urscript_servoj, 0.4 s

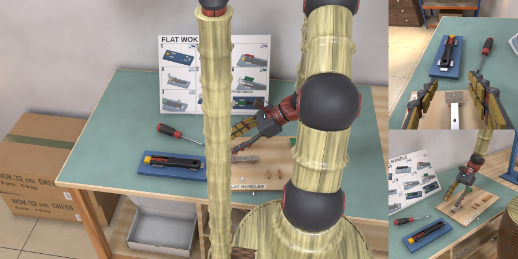R joints 1 18 36 112 71 55 17, 426 205 105, -10 78 -62, 99 13 0, 64. Torso joints 144. Camera -504 127 1080, 70 15 -70, 15 -99 -6
servoj([0.0254, 0.3125, 0.6215, 1.9488, 1.2363, 0.9642, 0.3034])
rq_move(132)
set_torso([0.144])

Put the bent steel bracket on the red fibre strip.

servoj([0.0492, 0.3636, 0.6418, 1.9150, 1.2329, 0.9781, 0.2605])
